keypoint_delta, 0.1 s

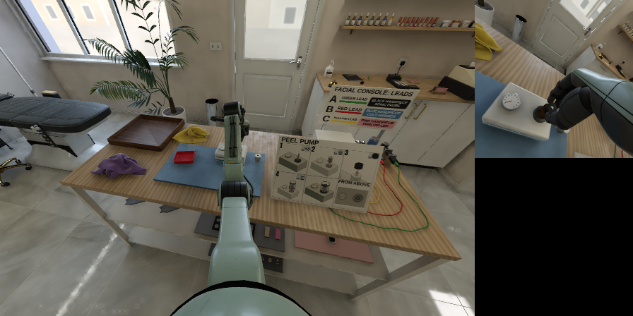R 5 547 762, 1 100 -1, 34 0 94, 19, tips 20 36 148, 31 74 149, 8 73 150, -14 49 71. Camera 691, 0 66 75, 100 0 0

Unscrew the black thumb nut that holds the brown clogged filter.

R501500499511501515484500490t501515496i499493498m500493497r500501498
